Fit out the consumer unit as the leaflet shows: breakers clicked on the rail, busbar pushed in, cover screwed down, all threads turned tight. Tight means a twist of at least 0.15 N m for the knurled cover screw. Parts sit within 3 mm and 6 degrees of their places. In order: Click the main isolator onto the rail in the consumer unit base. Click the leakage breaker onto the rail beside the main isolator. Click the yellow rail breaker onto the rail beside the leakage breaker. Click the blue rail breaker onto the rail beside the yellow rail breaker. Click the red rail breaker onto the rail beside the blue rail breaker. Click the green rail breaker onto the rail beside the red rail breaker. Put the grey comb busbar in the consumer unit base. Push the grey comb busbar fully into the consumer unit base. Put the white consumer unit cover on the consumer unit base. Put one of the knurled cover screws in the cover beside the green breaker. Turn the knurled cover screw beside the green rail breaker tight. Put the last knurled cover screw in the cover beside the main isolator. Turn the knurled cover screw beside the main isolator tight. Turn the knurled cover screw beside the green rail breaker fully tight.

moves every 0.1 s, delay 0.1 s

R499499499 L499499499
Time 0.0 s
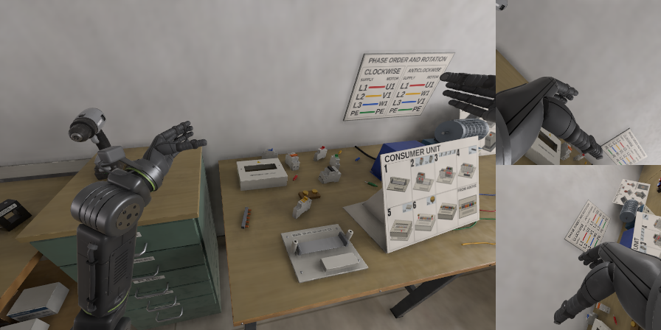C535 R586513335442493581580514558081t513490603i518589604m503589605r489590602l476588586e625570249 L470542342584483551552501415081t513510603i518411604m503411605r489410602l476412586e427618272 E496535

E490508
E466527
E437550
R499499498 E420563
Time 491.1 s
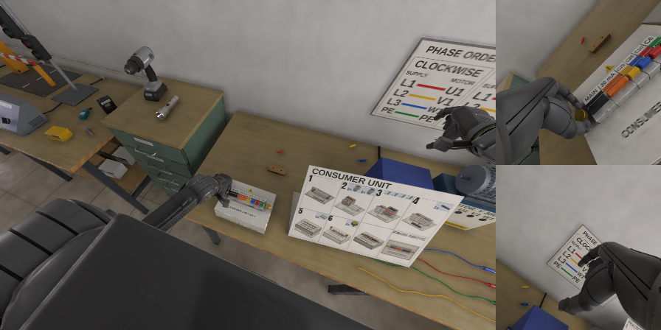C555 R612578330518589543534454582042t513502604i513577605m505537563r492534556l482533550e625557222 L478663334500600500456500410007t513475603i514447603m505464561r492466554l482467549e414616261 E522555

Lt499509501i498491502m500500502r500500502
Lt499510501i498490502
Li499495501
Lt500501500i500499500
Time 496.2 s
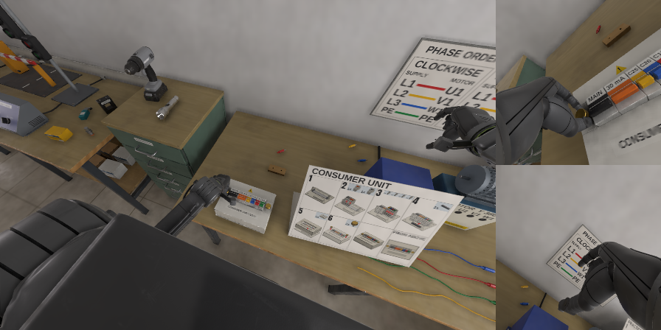C555 R612578330518589543534454582042t513502604i513577605m505537563r492534556l482533550e625557222 L478662334500600500473500404005t516473604i513448605m506463556r492466551l483467546e421620255 E522555

L499500500500518500500
L500500500500518500500t497470485m500499498r500500498l500499499
L500500500500517500500
L500500500500513500500
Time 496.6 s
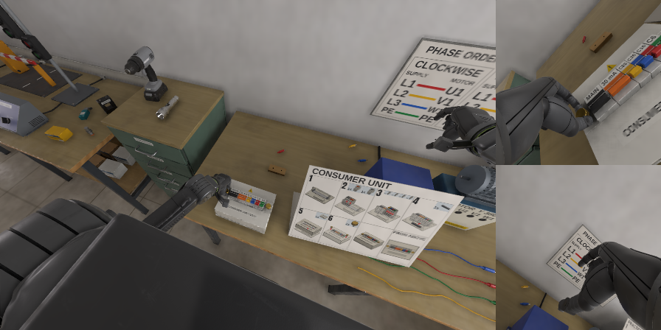C555 R612578330518589543534454582042t513502604i513577605m505537563r492534556l482533550e625557222 L478662334500600500455500411005t518473604i513448605m506463553r492466549l482467544e414617260 E522555

Lt495470486i506529485r500499499l500499499
hold
hold
hold
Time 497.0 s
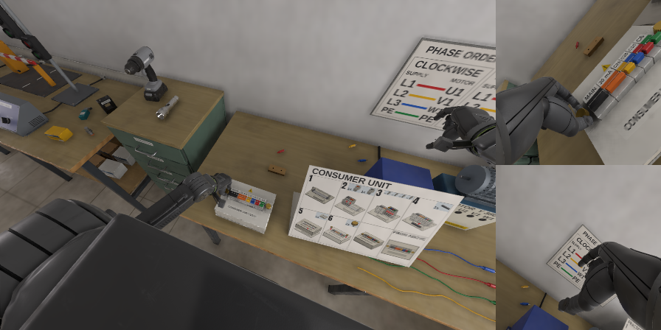C555 R612578330518589543534454582042t513502604i513577605m505537563r492534556l482533550e625557222 L478662334500600500447500415005t518473604i513448605m506462553r492465548l482466543e411614264 E522555

Lt495477491i504523490r500499499
Lt498492498i502508498r500500499
Lt500501500i500499500r500501500
Lr500501501
Lt500501500i500498500
Lt500502500i500498500
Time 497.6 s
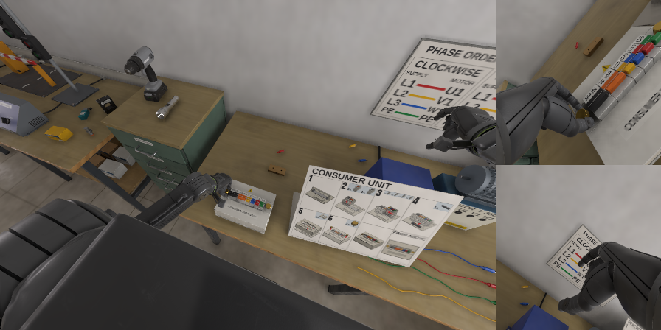C555 R612578330518589543534454582042t513502604i513577605m505537563r492534556l482533550e625557222 L478662334500600500447500415009t519476604i513446605m506462553r492466548l482466543e410614264 E522555

Lt499506500i500494500m500500501r500500501l500500501
Lt496508500i500491500m500501505r500500503l501502502
Lt494508500i500491500m500500505l500501504
Lt493506499i499493500m500500505r499499504
Lt494504499i499495500m500500505l500500502
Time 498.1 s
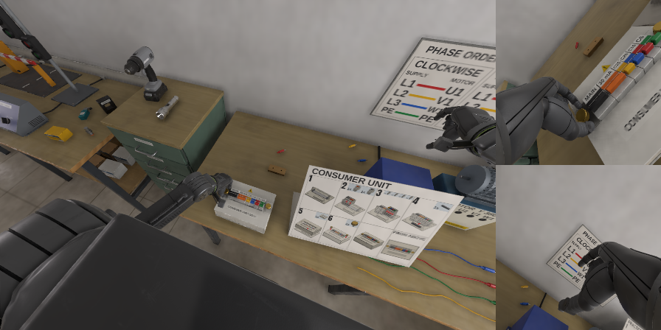C555 R612578330518589543534454582042t513502604i513577605m505537563r492534556l482533550e625557222 L478662334500600500447500415018t516482604i513439605m506463557r492466551l482467545e410614264 E522555

Lt498498500i500499500r500500504l500500504
Lt501487499i501510499m500500502r500501502l501500502
Lt503476495i502522495m500500498r500500499l501500500
Lt504469489i504530490l501500498
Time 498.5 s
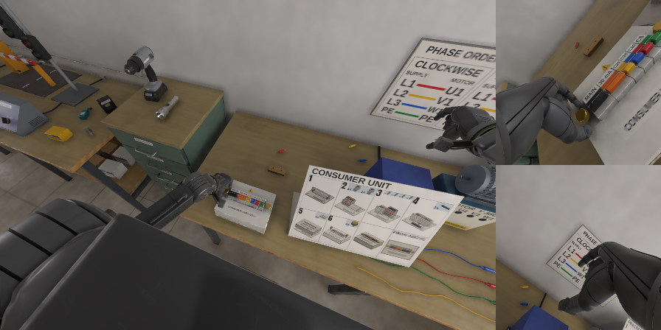C555 R612578330518589543534454582042t513502604i513577605m505537563r492534556l482533550e625557222 L478662334500600500447500415019t511481604i513437605m506463562r492466555l482467549e410614264 E522555

Lt500507501i499494501m500500501r500500501l500500501
Lt501510502i500490503
Lt501511502i499489503
Lt501508501i500495501
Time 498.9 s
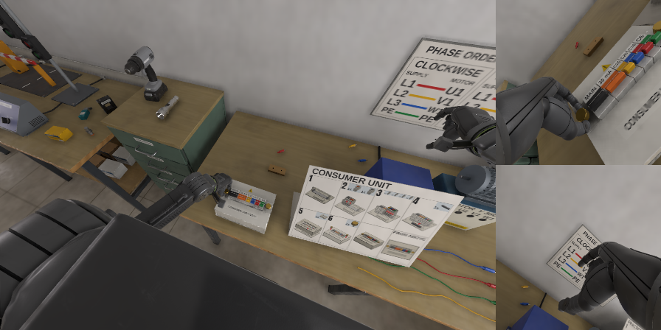C555 R612578330518589543534454582042t513502604i513577605m505537563r492534556l482533550e625557222 L478662335500600500447500415013t512478604i513443605m506463561r492466555l482467549e410614264 E522555

Li500497500
Lt500499500
L499498499500500499500t500499500
L499488499502500497500i499498500
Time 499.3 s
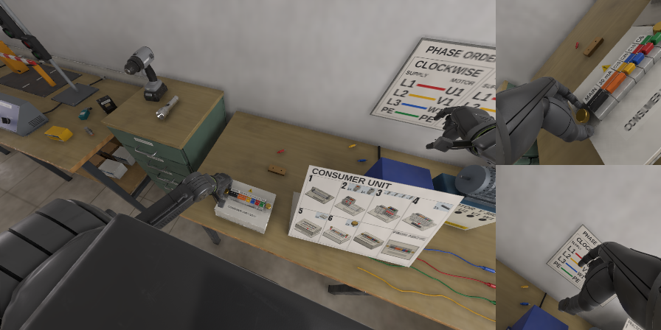C555 R612578330518589543534454582042t513502604i513577605m505537563r492534556l482533550e625557222 L478662334500600500447500415021t513485605i513438605m506463562r492466555l482467550e410614264 E522555

L501477498505500494500t499498500i499500500
L510472493507497492500i500501500
L523473488508494490500
L538480482508490490500t500499500i500501500
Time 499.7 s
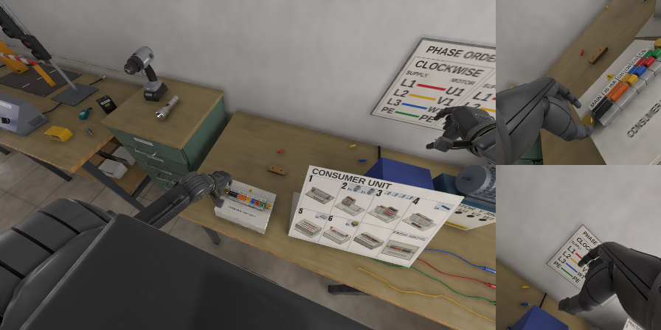C555 R612578330518589543534454582042t513502604i513577605m505537563r492534556l482533550e625557222 L479656334506600505448507415020t512483605i512438605m506463562r492466555l482467550e409613261 E522555

L551487478507487490500i500501500
L558493476504486492500
L562497475502486495500e565521472
L563499475499487498500e558516490
